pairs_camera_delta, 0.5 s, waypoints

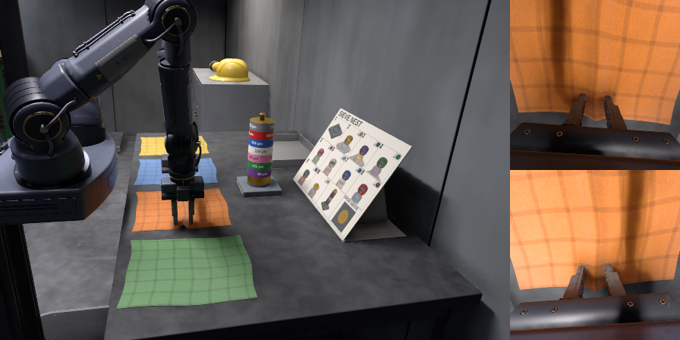R -199 137 1087, -5 93 37, 97 -4 23, 31. L -239 68 1254, -5 93 37, -97 4 -23, 30. Base. Camera 552, 5 -93 -37

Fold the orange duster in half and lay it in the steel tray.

R: position x=+0 y=+0 z=+0 rotation rx=+0.0 ry=+0.0 rz=+0.1 grip=-9 | L: position x=+0 y=+1 z=+0 rotation rx=+0.0 ry=+0.0 rz=+0.1 grip=-7 | base forward=+0 left=+0 turn_left=+0.0
